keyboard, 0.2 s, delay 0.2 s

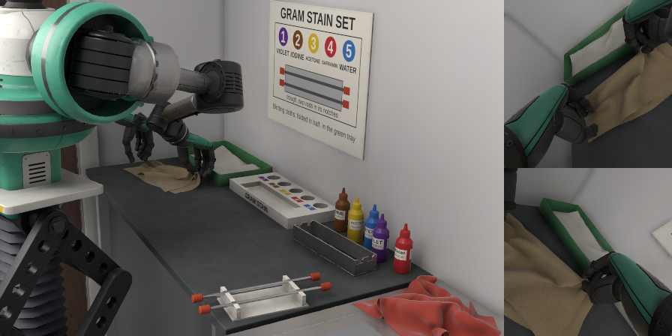R -141 544 1639, 11 99 9, 61 -14 78, 0, tips 18 49 120, 24 60 125, 4 53 124, -12 52 122, -27 54 109. L -306 529 1736, -2 100 -2, -79 -2 -62, 22, tips 15 -27 124, 21 -64 125, 4 -64 125, -13 -64 122, -28 -66 109. Base. Camera 1422, 0 31 95, 100 -1 0

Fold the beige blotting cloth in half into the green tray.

L> x11 thumb 0 -4 -2 index 0 2 -1 middle 0 2 -1
